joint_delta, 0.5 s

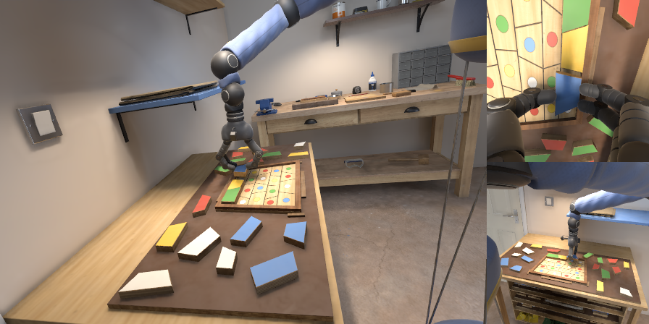R joints 79 61 -105 103 -65 -14 148, 678 -453 67, 6 -2 -100, 95 -30 6, 35, tips 0 -30 159, 15 27 160, -15 27 161. Torso joints 903. Base. Camera 718 419 388, -6 -94 -32, -98 11 -16

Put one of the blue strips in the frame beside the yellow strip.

R498497501493501502502485t500507498i500494498m500494498 B500500500
